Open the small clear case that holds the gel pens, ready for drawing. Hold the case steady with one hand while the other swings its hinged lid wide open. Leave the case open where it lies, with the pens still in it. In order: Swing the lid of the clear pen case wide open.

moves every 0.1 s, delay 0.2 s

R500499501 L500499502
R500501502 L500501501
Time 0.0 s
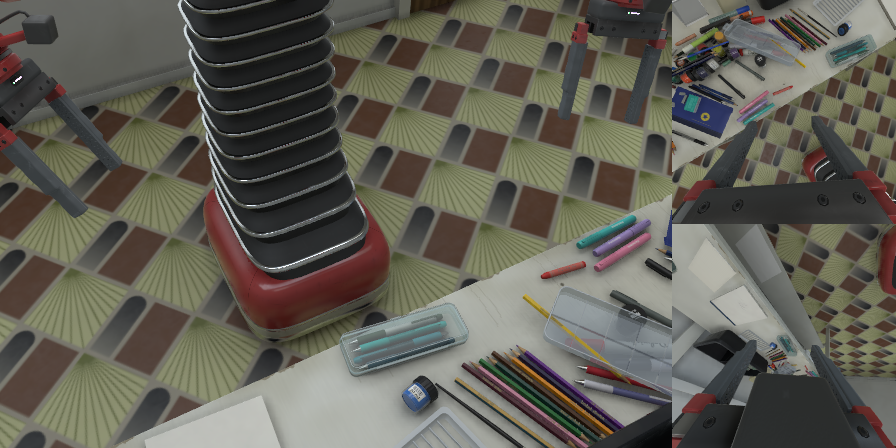C550 R434628374552582475516519597080e399592435 L588636411492592461400492500081e576595477

R500508502e500509499 L500508501e501509499
R500517502e500518499 L500517501e501518499
R501526501e501526499 L500526502e501527500
R501531501e502530500 L501532502e500531500
R501530501e502530500 L501531502e500531500
R500528502e501529500 L500529502e500530499
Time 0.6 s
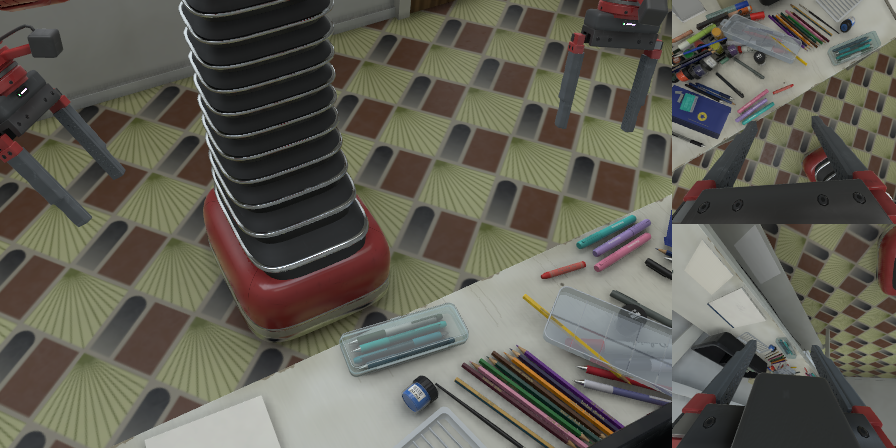C550 R434634374552582476516519597080e399600435 L588642411492592461400492500081e576603477

R500527502e501528499 L499527501e500529499
R500524502e500526499 L499524501e501526499
R500517501e499521497 L500517501e503520499
hold
hold
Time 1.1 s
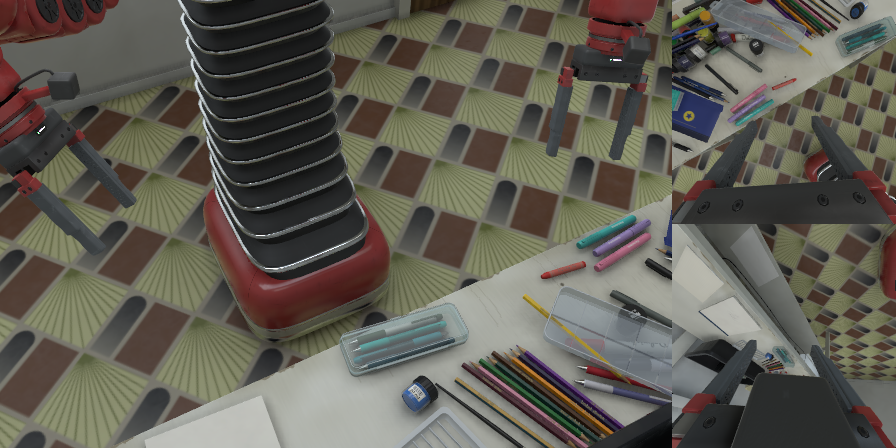C550 R434645374552582476516519597080e399609435 L588654411492592461400492500081e575612477

hold
hold
R504500499498496502500 L497500499498502499500
R508502497496491504500 L494500496497504498495e491507496
R514503494494485506500e505488492 L490501492496507496500e484510493
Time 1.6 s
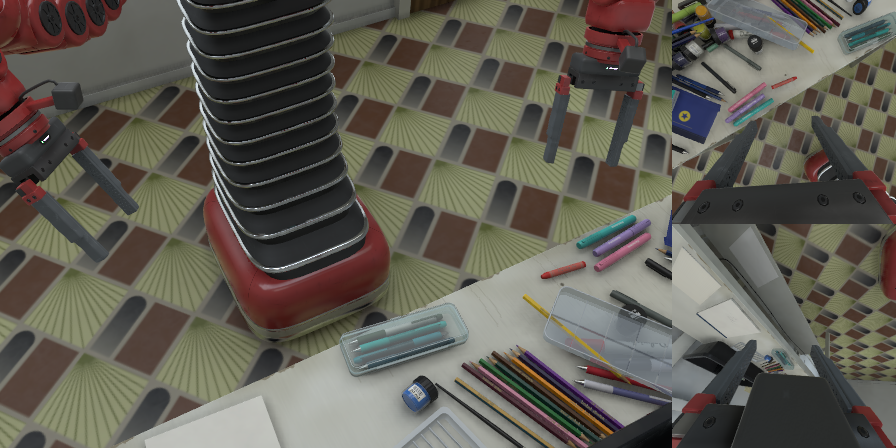C550 R434648374552582476516519597080e399612435 L588656411492592461400492500081e576615477

R516504493492482507500e505482491 L487501490495509495492e480512491
R517504492491481508500e507482490 L486501489494510495500e479513491
R517504492491480508500 L485501489494510494497e477512491
R518503493491480508500 L486501490494509494500e477512490
R518503493491479508500 L486502490494509494497e476512490
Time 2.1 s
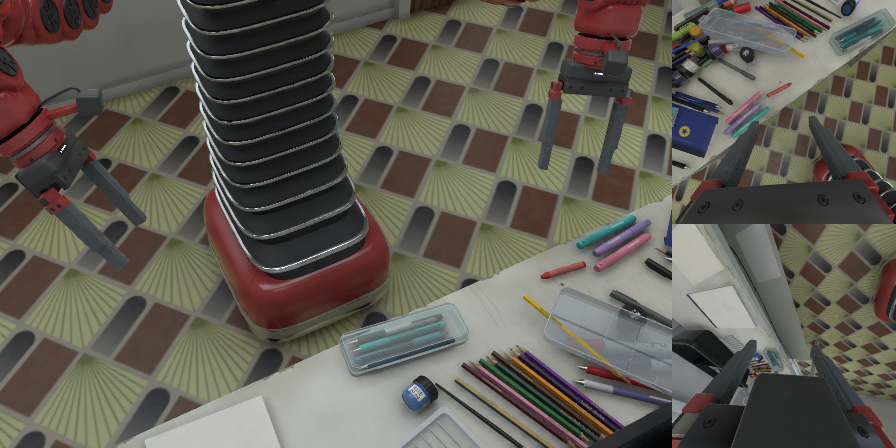C550 R439649371550584479495527596080e401608432 L584657407493590457401497510073e570619475

R519503493491479508500 L486501490494509494500e477512490
R519503494491479508500 L486501490495510494497e479512490
R518503494491479508500 L485502490495509494500e479512490
R518502494492479508500 L485501490494509494496e479512491
R518502494492479507500 L485501491494509494500e479513492
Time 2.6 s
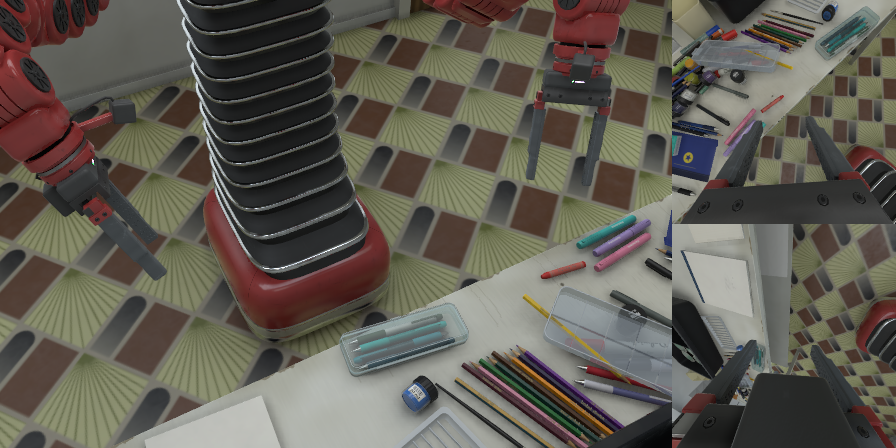C550 R447651367545588483463536586080e407604426 L578657403494587450403507524064e559624472

R519502495492479507500 L486500491494509493497e480512492
R518502495492479507500 L486500491494509493500e482510494
R519502496492479507500 L485501491494510493497e483510496
R519502496492479507500 L486501491494509493500
R519502495492479507500 L486500492494509493497
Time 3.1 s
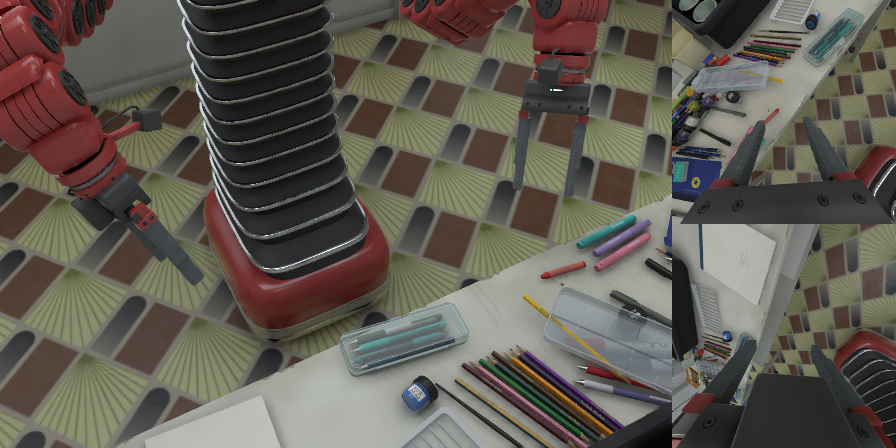C550 R454653364541590486436539566080e414600421 L572658398494583444408518535057e550628469

R518503495492478507500 L485500492495509493500
R518504495492478507500 L485501492495509493497
R518505497492478507500 L485502491494509494500
R519506497492479507500 L485501492494509494497
R518506498493479506500 L485501492494509493500
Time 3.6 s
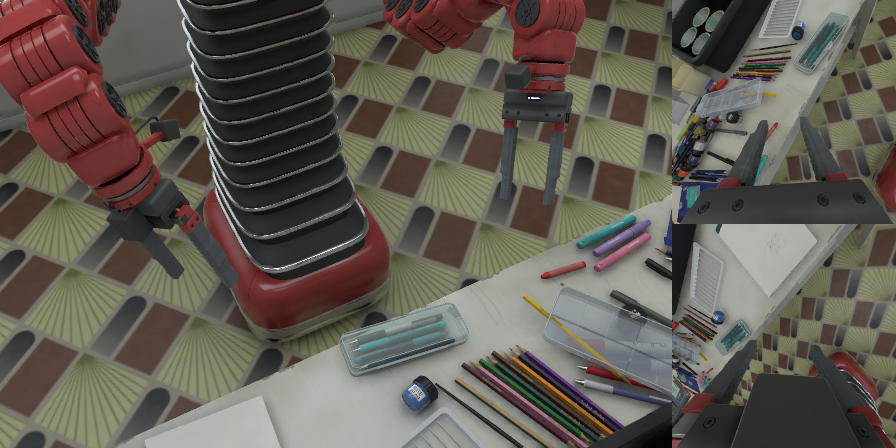C550 R462655361535593489414537535080e424598416 L565659394494578438417531546048e542632468

R519506498493478506500 L485500493494509493496
R518505498493478506500 L485501492494509493500
R519505497493478506500e524505492 L486501493494509493497e488513500
R519505498493478507500e525505493 L485501493494508493500
R519506498493478507500 L485502493494508492497
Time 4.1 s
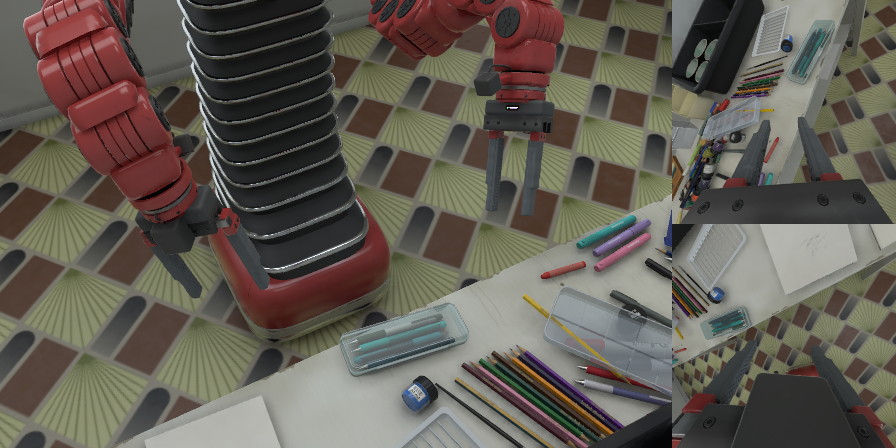C550 R470658359530595489405530502080e433597413 L558660390492573432427542554038e536636468

R518506498493478507500 L485502493494508492500
R518505499494478506500e524502495 L485503494494509492497
R519505499494478506500 L485502494494509493500
R520505499494478506500 L485502493494509493497e491509502
R519505499494478506500 L485501493494508493500
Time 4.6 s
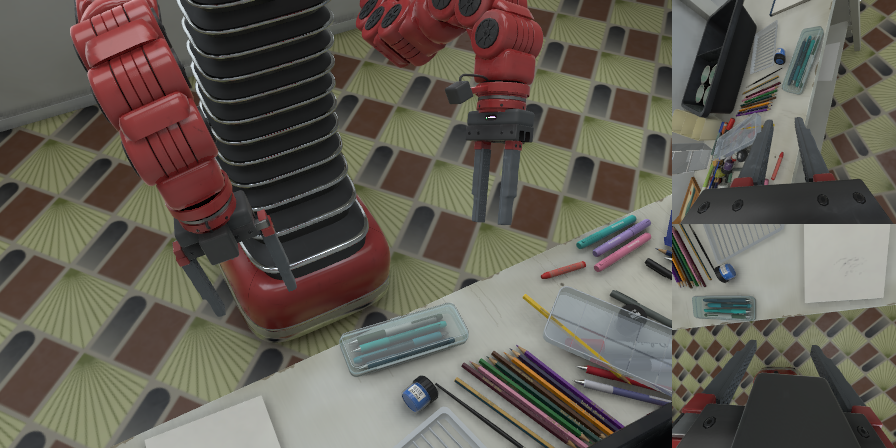C550 R478661358524596490407520469080e443599410 L552661387491568427439555558032e530642469

R519506500494478506500e524509496 L485502494494508492500
R519507501494478506500e523513498 L485504496494508492500
R520507500494478506500 L485505495495508492500
R519505500494478506500 L485505494495508492500
R519504500494477506500 L485504495494508492500
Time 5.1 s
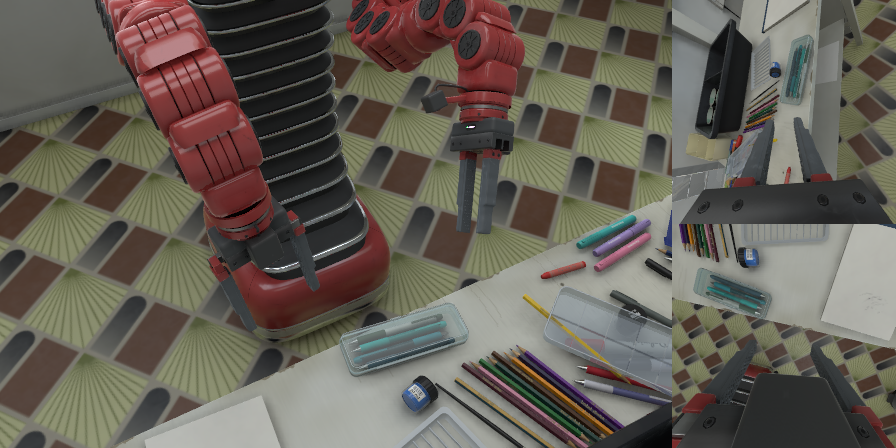C550 R485664357520597489419510442080e450600409 L546662384490563423452564559029e526644470

R519504501494477506500e523507499 L485504495494508492500
R520505501494477506500 L485505496494508492500
R521506502495478506500 L485506496495508492500
R520506502495478506500 L485507496495508492500
R520505502495478506500 L486506496495508492500
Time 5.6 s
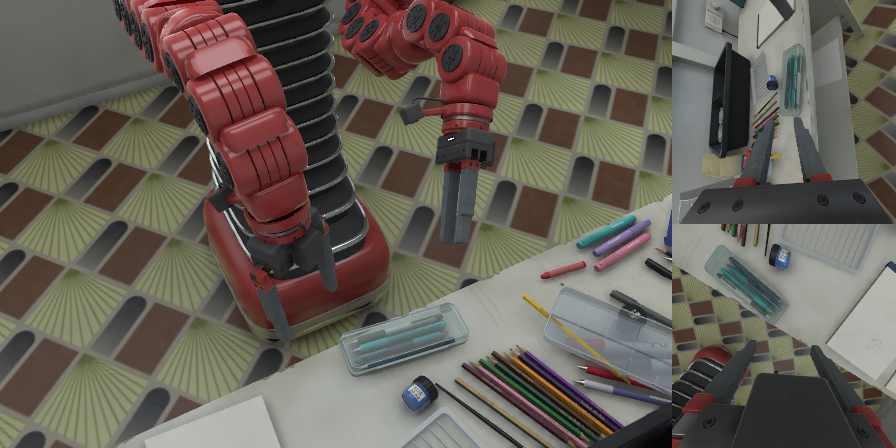C550 R493666356515598487442498419080e459601409 L540665381487558420467574559029e522648472

R519505502495478506500 L485507496495508492500
R520505503495477506500 L485507496494508491500
R521505503495477506500 L485507497494508491500
R521505504495477506500e523513503 L485507497494508491500
R520505504495478506500e523517503 L485508497495508492500e497510502
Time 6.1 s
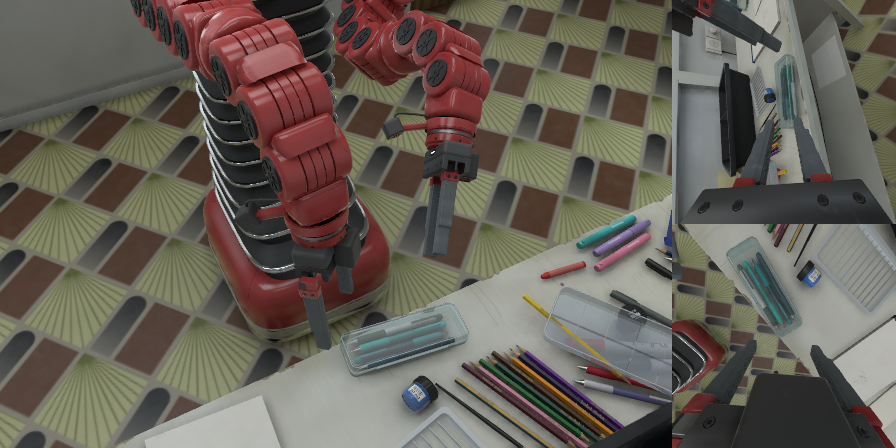C550 R501669356511598485471489405080e468600410 L533668379484554417483581556029e519653473

R520506504496478506500e522513503 L485509497495508492500e497511503
R520505504496478506500 L485509497495508492500
R519506506496478506500e522503504 L486510498495507492500
R519504505496480505500e520507505 L487510499496507492500e498509502
R516503504497483504500e517507504 L489508499497506493500e499508503
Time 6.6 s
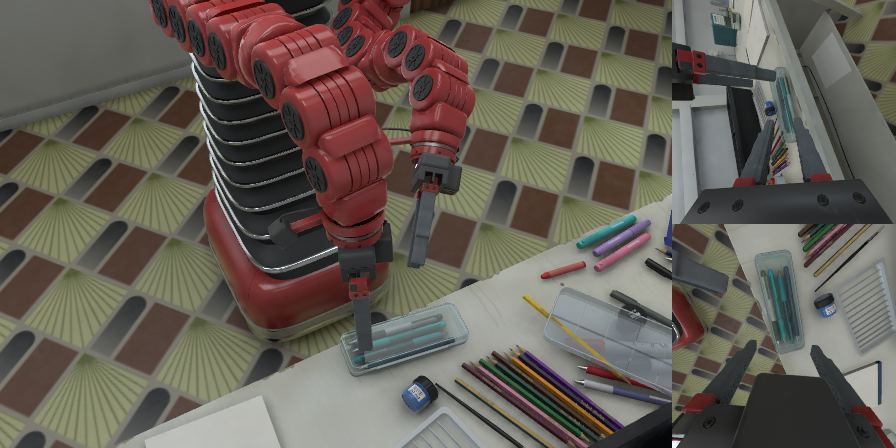C550 R511673357508598483508482402080e479604412 L527672377481549415501587550029e517659476

R512502503497487503500 L491506499497505495500
R506501503498492502500
hold
L499498501
R500499501
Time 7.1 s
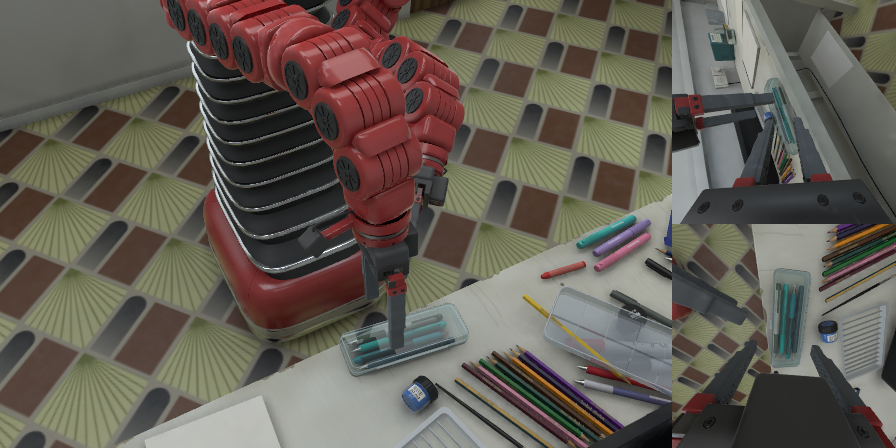C550 R516674358507598480529479407080e483606413 L523676377478547415511588546029e516661477

hold
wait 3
R499497502 L500497502
R499497503
hold
hold
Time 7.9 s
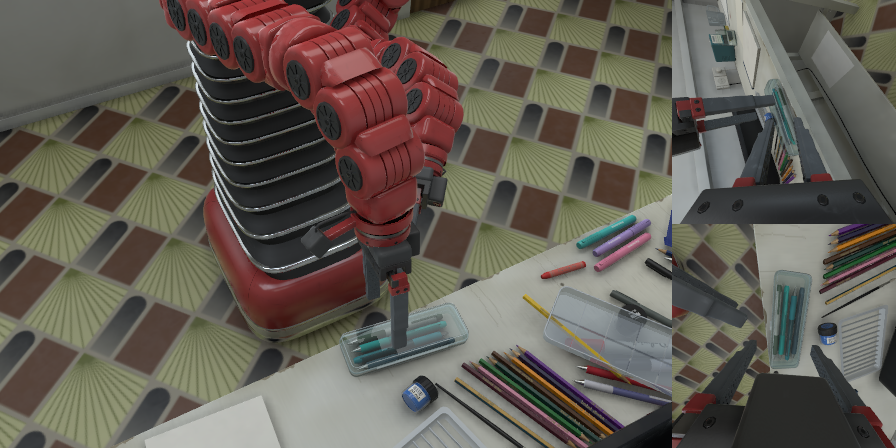C550 R516674358507598480530479407080e483606413 L523676377478547414511588545029e516661477

hold
R498506496500500501492 L496502491500500499500
R497513491 L492506481
R497520490 L491509475
R499522494 L493511476
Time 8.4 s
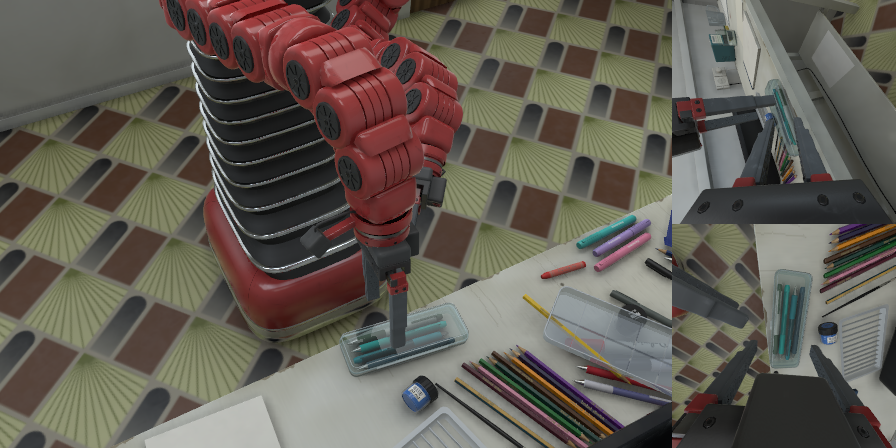C550 R516675358506598480530479407072e483606413 L522676375478547414512588545029e516661477

R500520497 L495510481
R501514499 L495508485
R500509500 L498504490
L498504494
R499501501
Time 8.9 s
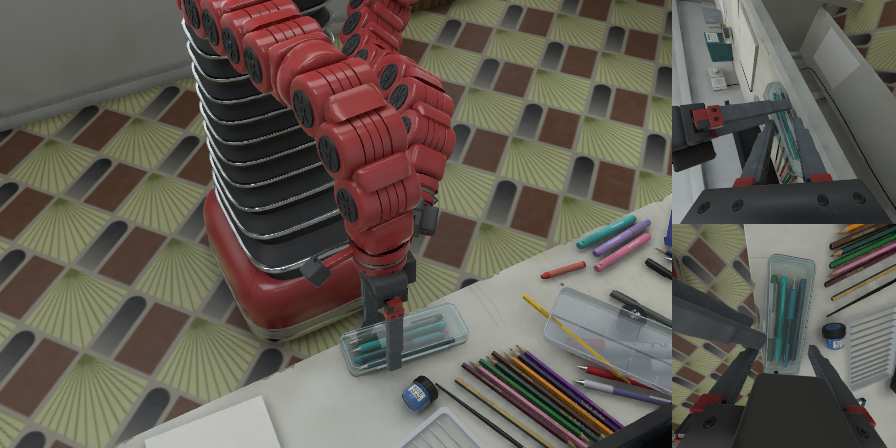C550 R516683355506598480530480407072e486608411 L519680366479547414512588545029e519661471

L500500499
hold
R500498502500500500473
hold
hold
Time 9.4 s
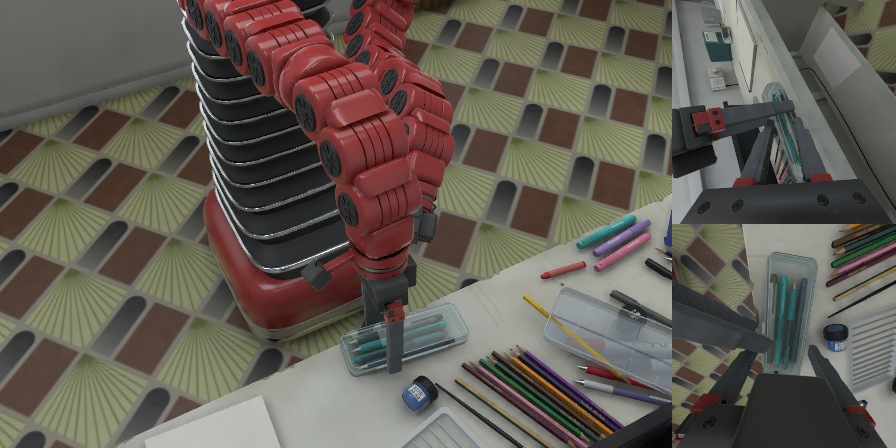C550 R516684354506598480530479407072e487610411 L519681365478547414512588546029e520661470

hold
hold
hold
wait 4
R498499504
hold
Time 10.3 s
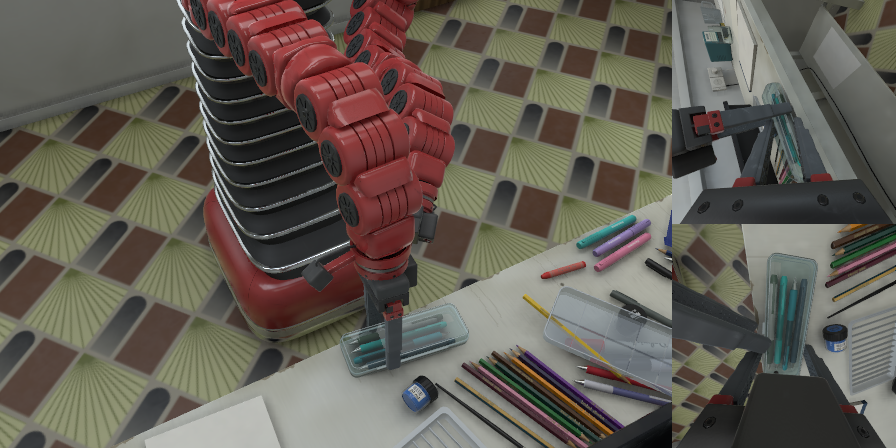C550 R516684354506598480530480407058e487610411 L519681365478547414512588545029e520661470

hold
hold
R499499502
hold
hold
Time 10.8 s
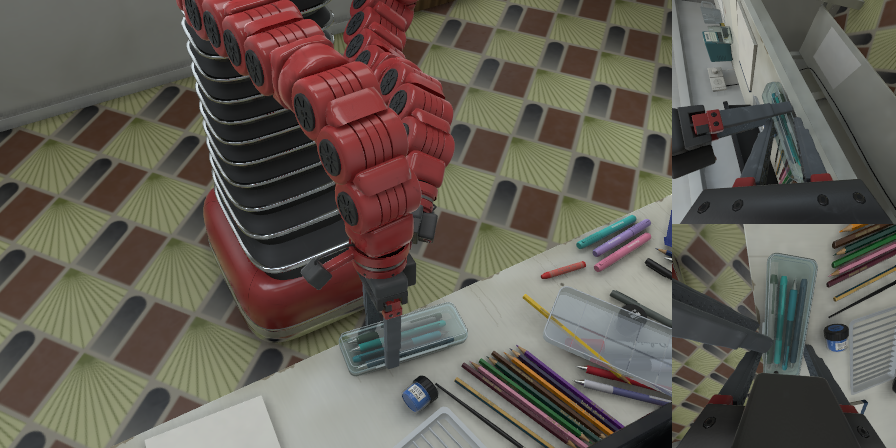C550 R516684355506598480530480407059e487610411 L519681365478547414512588545029e520661470

R499500503 L501499499
L501499497
R499501503 L502499496
R499502502 L502499497
R499503502 L501497498
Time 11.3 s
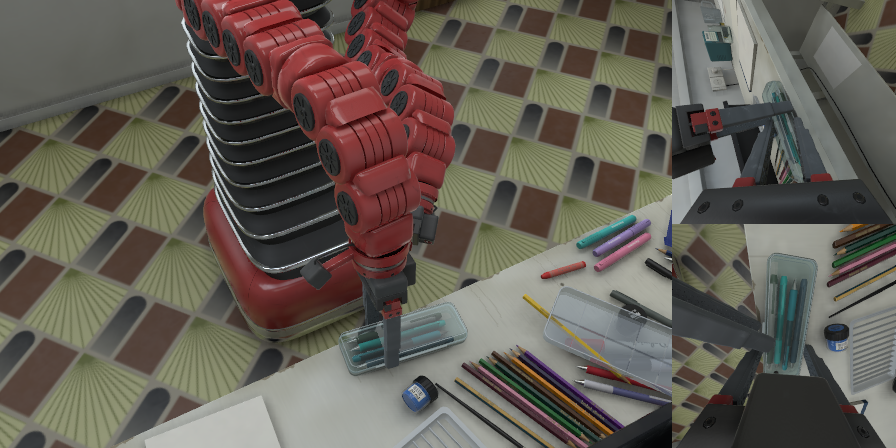C550 R515684355506598480530479407059e486610411 L519681364479547414512588545029e521661470

R499504502 L501495498
R499505502 L500493498
R499506502 L501491497
R499507503 L501488497
R499508503 L501486496
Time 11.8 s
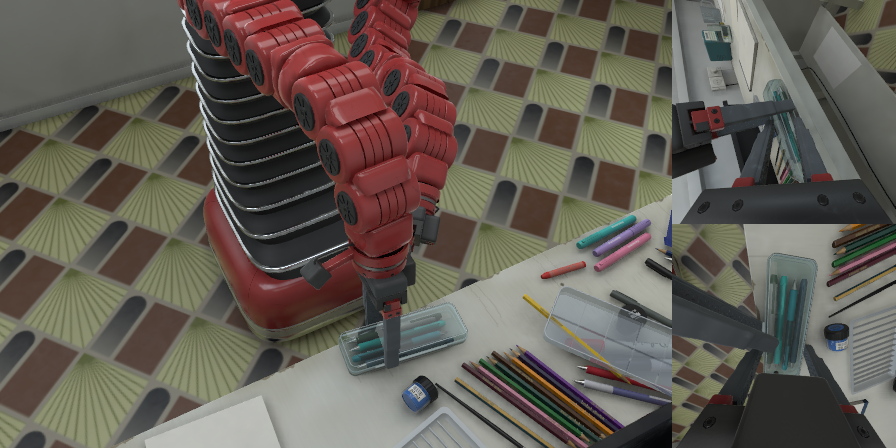C550 R515684355506598480529479407059e487610411 L519681363478548415512588546029e522660469

R499509503 L501484496
L502483496
L502484496
hold
hold
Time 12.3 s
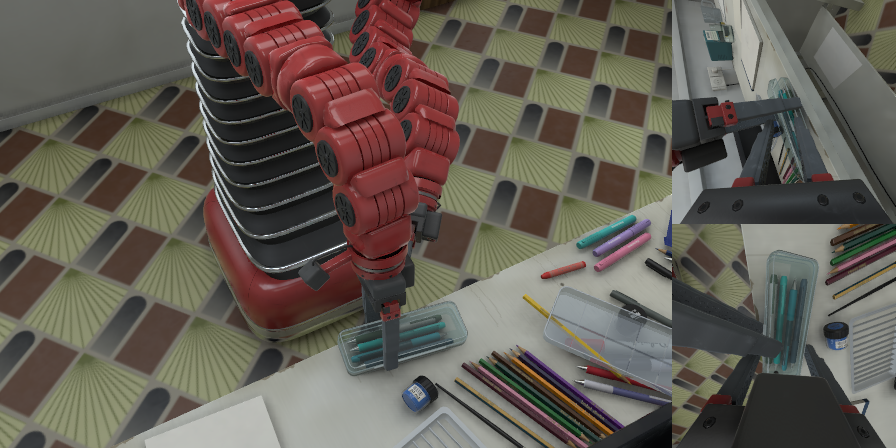C550 R515684354506598480529479406061e486610411 L519677362478548415512588547030e523657467

hold
hold
R500505503 L505493497499502500500
R501502503 L508490495499505500500
R501500502 L511487494498506500500
R501499502500499500512 L512487494498505499500
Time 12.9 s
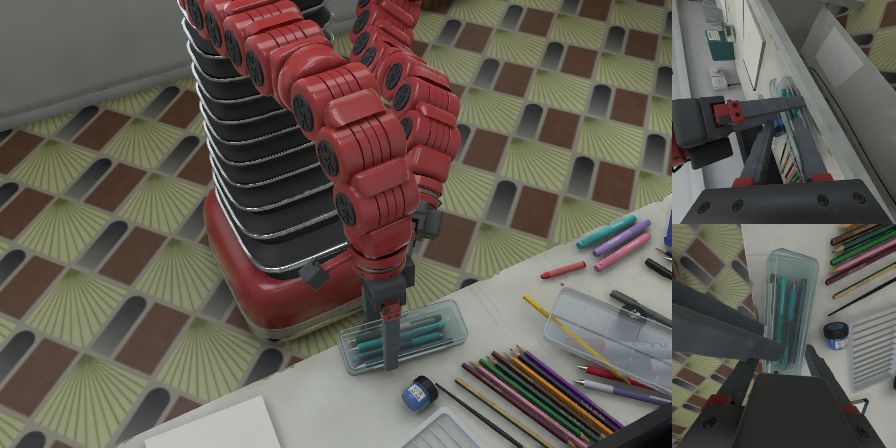C550 R515684354506598480529479406062e487610411 L520676362477548415512588547029e525656466

L510488496498503499500
R498499503
hold
R498496502499500500506
R495489499497503500500
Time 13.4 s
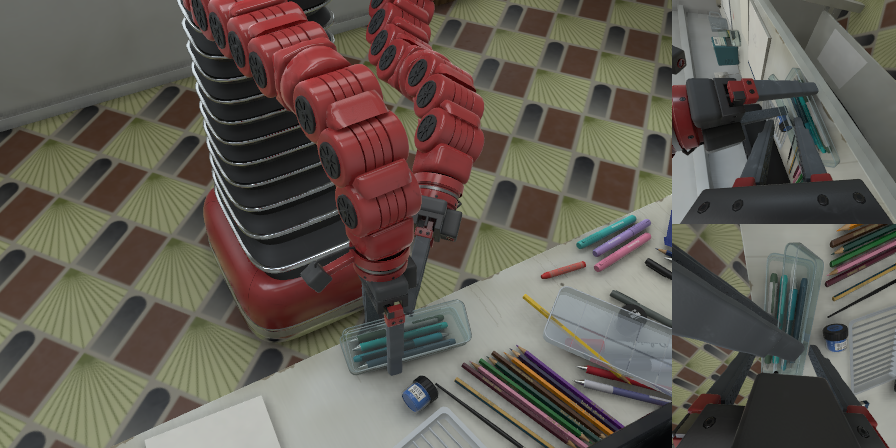C550 R516684354506598481529480406074e487610411 L523673359473547416515588545029e531653464

R489482496494507499500
R480481492492511498500e474495503 Le503500498
R472484490491514498500 L499499501
R469490487491515498500
R472494484492514498500
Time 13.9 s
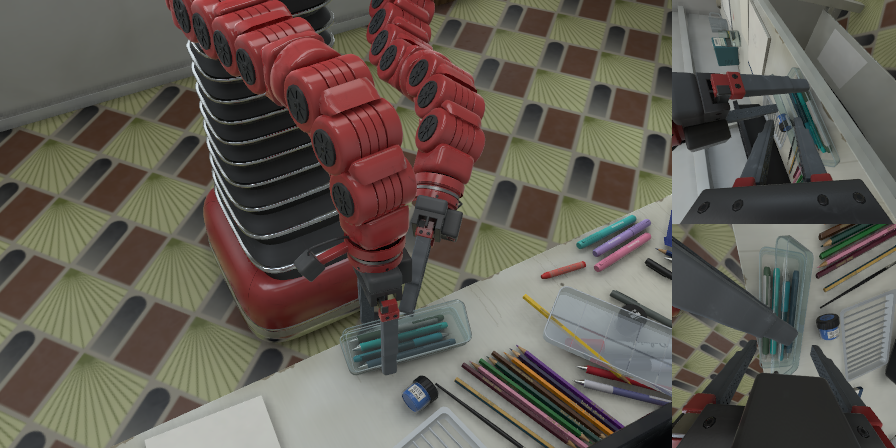C550 R513680352505597475523474406080e482609412 L523673360473547416515588544029e531653465

R480498484492512498500 L500499501
R488502487493509499500
R494504493
R497504497 L501498501
R499501498 L504495497
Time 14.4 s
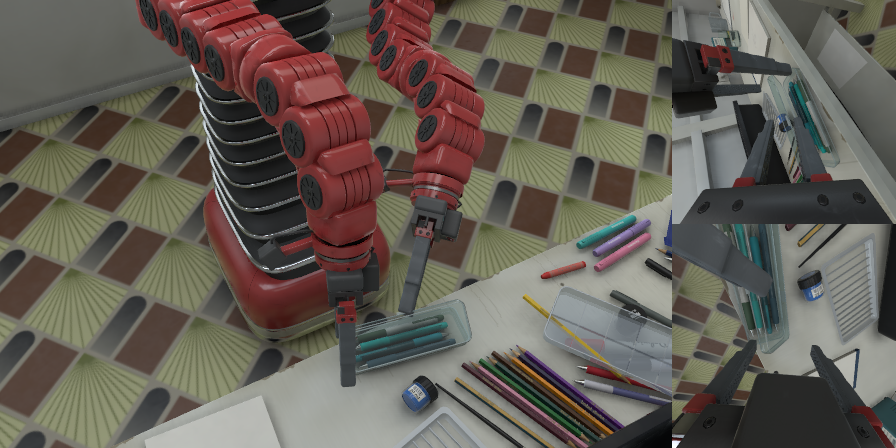C550 R503678346501593463505463407080e474609413 L523673359473547416515588544029e531654464

L508492492501499500500
L513489485
L517487481
L519490479501498500500
L519495480
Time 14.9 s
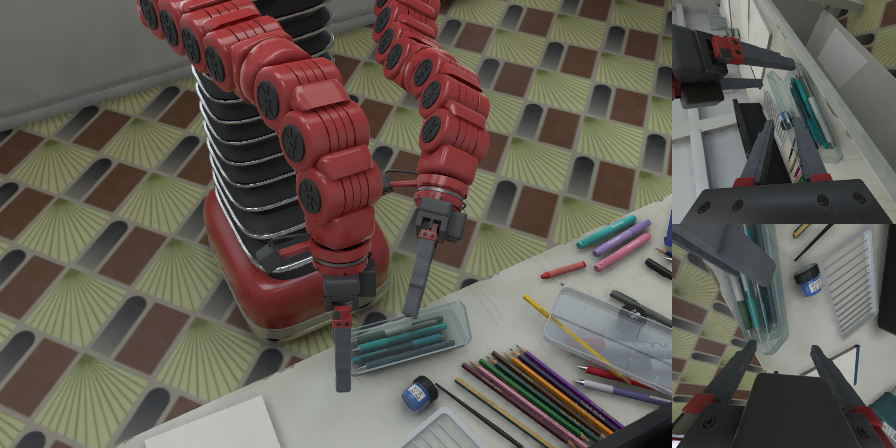C550 R502679345501592462503462408080e474610413 L525671357473548416515588545029e535651462

L518501482501498500500
L519503483501498499500
L518507486
L516508489501498500500
L514508493
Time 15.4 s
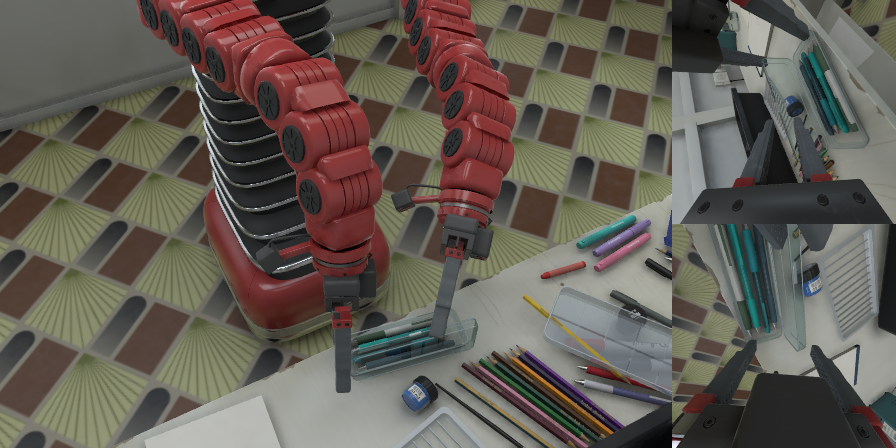C550 R502679345500592462503462408080e474610413 L532670348475549416514587547029e546641455

L509506496501498500500
L506503498
hold
hold
hold
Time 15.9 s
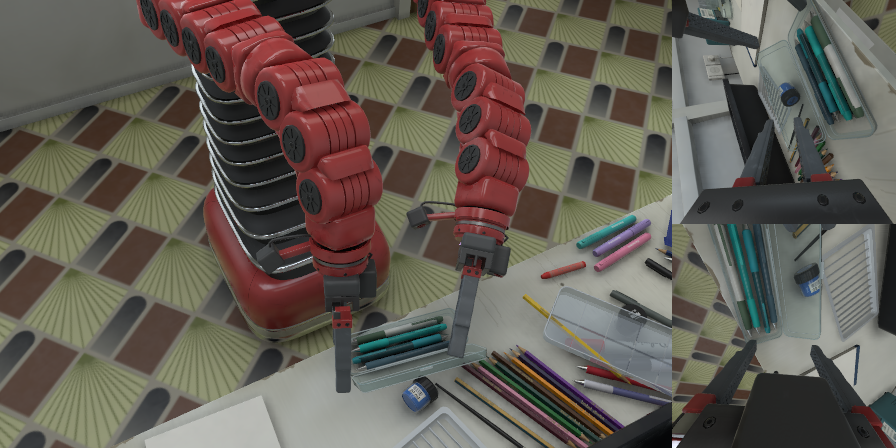C550 R502679345500592462503462408080e474610413 L537674344477550417513587548029e550636452

hold
hold
hold
L499500502
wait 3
R501499501 L499495508
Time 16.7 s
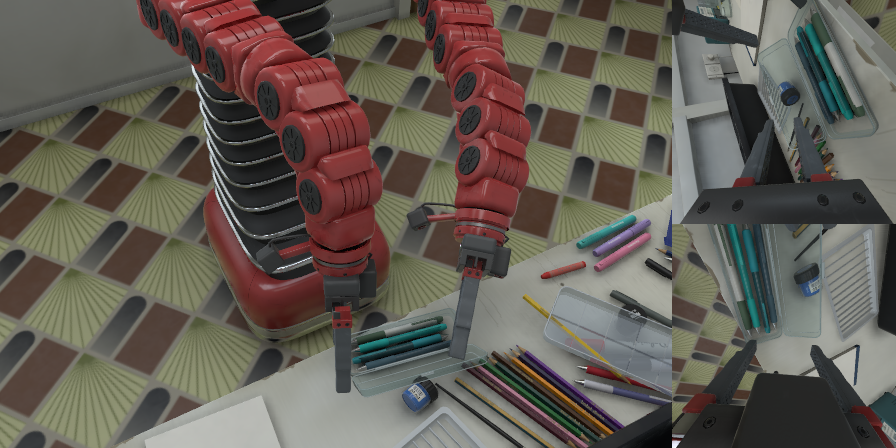C550 R502679345500592462503462408080e474610413 L538674344477550417513586548029e550636452

R500496501 L500490514502500499506
R498487502495500500500 L501481525503501499500
R495478503492500499500e487503513 L503475531504501499522e502501512
R492476504491500499500e485507515 L504478530504500499500e495503518
R493481505493500499500e489511513 L504482522503500499500e497500509
R494486504494500500500e493509510 L503489515503500500500e499498505
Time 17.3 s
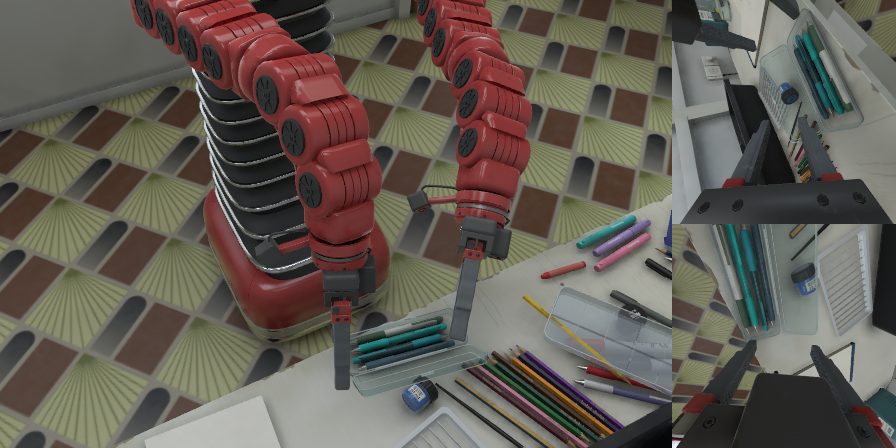C550 R501676345500591458503458409080e472609415 L538670350477553418515585551049e550637457

R495490503495500500500e495508509 L504492511e502497503
R495491503496500500500e496507508 L503492510502500500500
R504482501494498499500e505514509 L502492511
R508477499493496499500e518526512 L502492511
R497487502495499499500e528541518 L504491511501500499500
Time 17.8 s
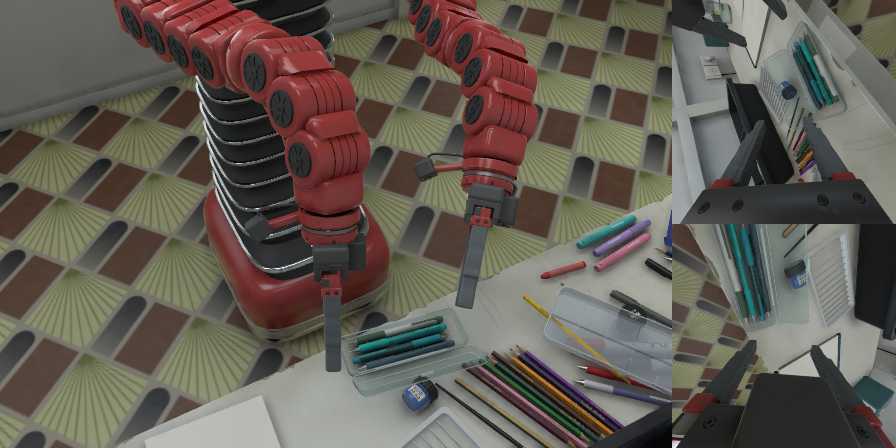C550 R499670346501587450503450413080e468613421 L540664357478556420515583554056e548637460

R486497506497502500500e525538519 L504492510502500500500
R482502508498504501500e520528517 L503492511
R486495507496502501500e515517517 L503490513502500499520
R486481507491501501500e521514524 L507483520503500499500
R481471508486500500500e527515533 L512477527504500499500
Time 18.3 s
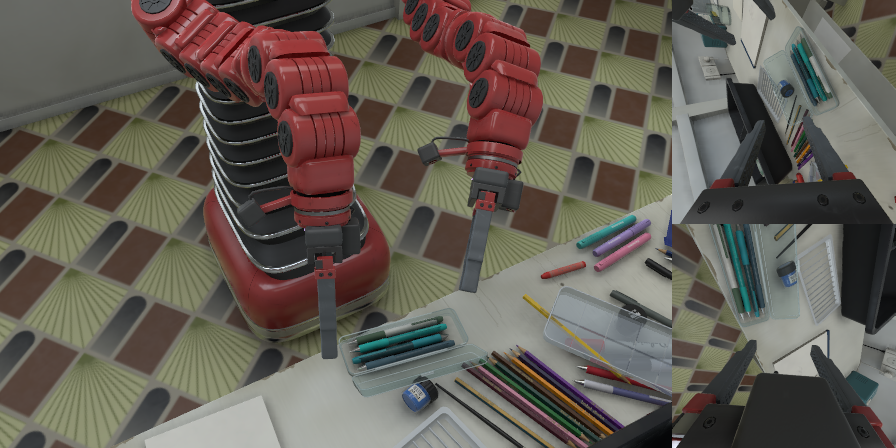C550 R497665347502583444503444417080e477626429 L542661361478558422515581556056e546637462

R477468510484501500500e531515536 L515475531505500499522
R476470511484501500500e528513533 L516475531505500499500
R481477509487501501500e521510525 L512481525505500499500
R488486506
R494493503496501501500
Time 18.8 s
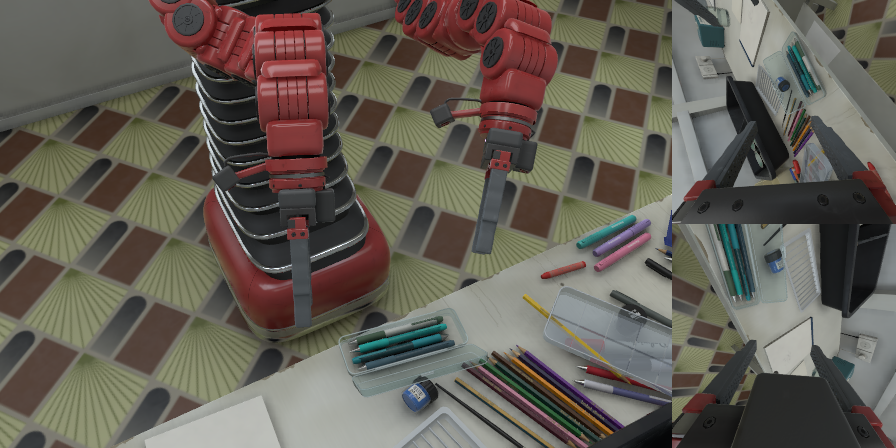C550 R489654350503571429502429429080e488631442 L547652372480562425516578560080e546633465

hold
hold
hold
hold
hold
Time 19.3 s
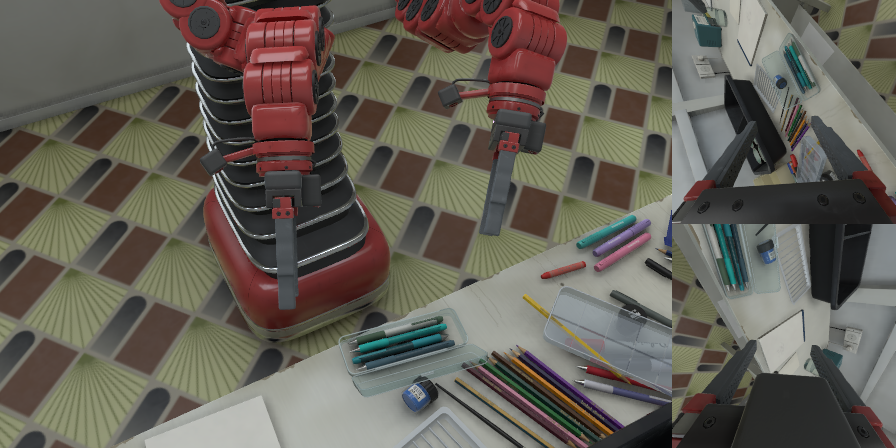C550 R487652351502567426502426433080e489632444 L548651374480564426517577562080e546632465

R501498500 L500498501
hold
hold
hold
hold
hold
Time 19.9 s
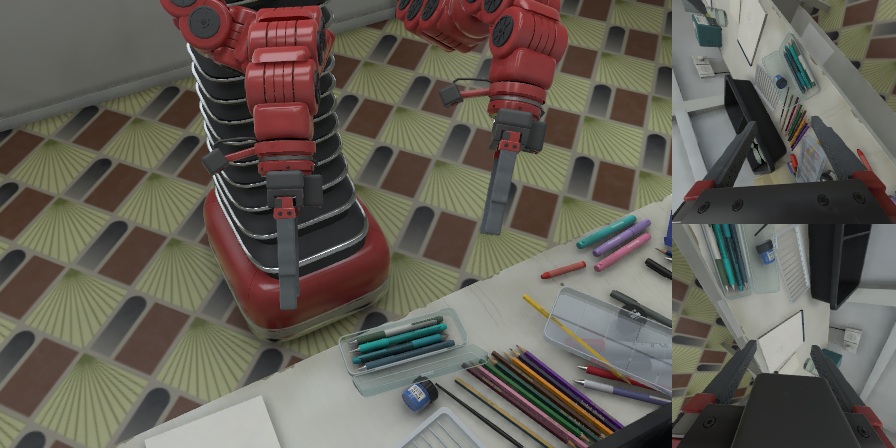C550 R487652351502567426502426433080e489632444 L549650374480564426517577562080e546631465

hold
hold
hold
hold
hold
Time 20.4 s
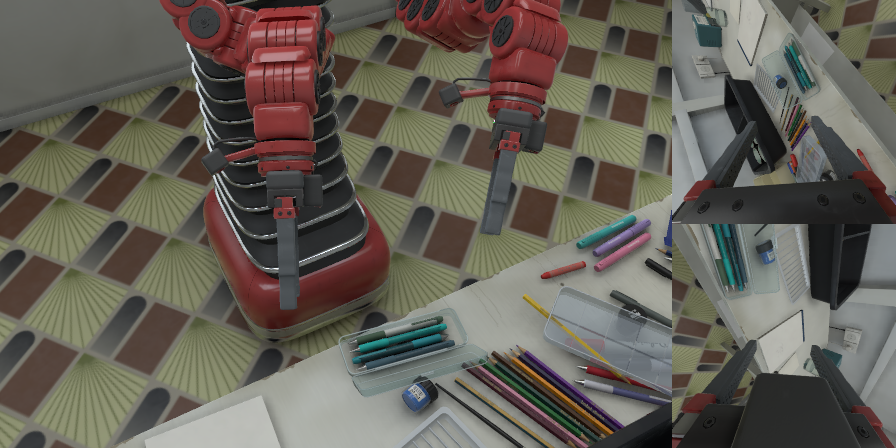C550 R487652351502567426502426433080e489632444 L549650374480564426517577562080e546631465

hold
hold
hold
hold
hold
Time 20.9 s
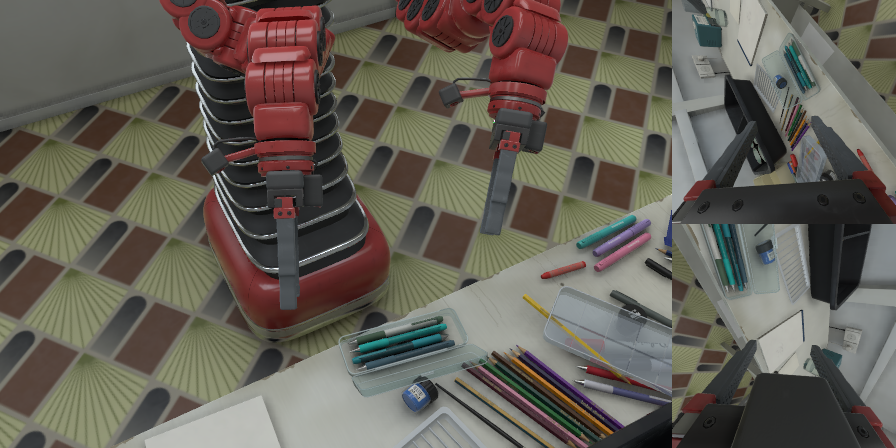C550 R487652351502567426502426433080e489632444 L549650374480564426517577562080e546631465

done
